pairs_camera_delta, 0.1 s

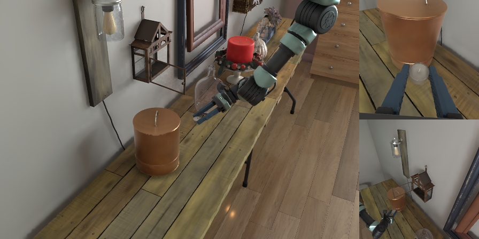R 77 -4 1491, -82 57 4, -33 -53 78, 36. Camera 1004, 2 -82 -57

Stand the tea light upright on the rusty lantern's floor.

position x=-14 y=-47 z=+16 rotation rx=+0.1 ry=+7.7 rz=+5.5 grip=-2
